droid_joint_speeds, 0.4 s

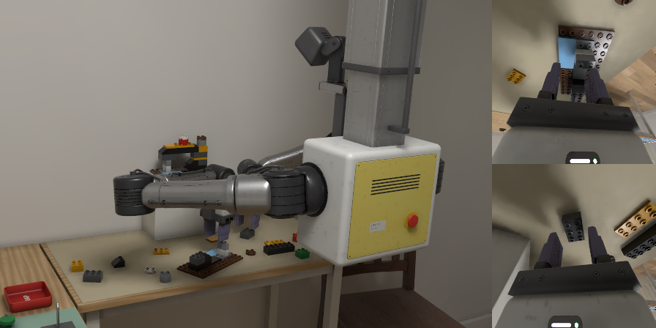R joints 91 12 -108 85 -87 73 -49, 536 7 49, 0 0 -100, -85 -52 0, 45. L joints 80 48 -89 123 80 -88 3, 420 188 77, 0 0 -100, -95 -31 0, 43. Torso joints 421. Base. Camera -1098 1057 734, 82 -52 -24, -52 -85 5

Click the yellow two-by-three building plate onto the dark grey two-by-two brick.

[0.00, 0.00, 0.00, 0.00, 0.00, 0.00, 0.00, 0.52, 0.08, 0.24, -0.04, -0.60, 0.11, 0.14, -1.79, 0.54, 0.002, 0.000, 0.000, 0.000]
